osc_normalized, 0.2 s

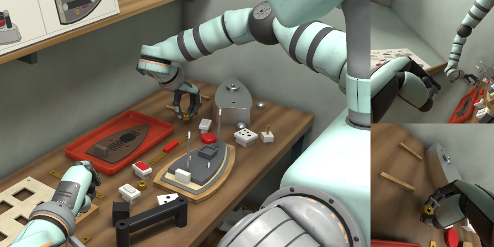R 612 -358 32, 0 1 -100, -38 -93 0, 14, tips 13 25 104, 20 53 105, 6 51 105. L 451 131 166, 33 -78 -53, -20 48 -85, 0, tips 18 -37 67, 15 -39 104, 5 -37 62. Base. Camera -43 596 650, 50 -72 -49, -82 -58 3

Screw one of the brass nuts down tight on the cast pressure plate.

[-0.070, 0.084, 0.163, 0.000, -0.001, 0.359, 0.99, 0.000, 0.006, 0.002, 0.000, 0.000, 0.000, 0.000, 0.000, 0.000, 0.000, 0.000, 0.000, 0.000, 0.000, 0.000, 1.00, 0.000, 0.000, 0.000, 0.000, 0.000, 0.000, 0.000, 0.000, 0.000, 0.000, 0.000, 0.000]
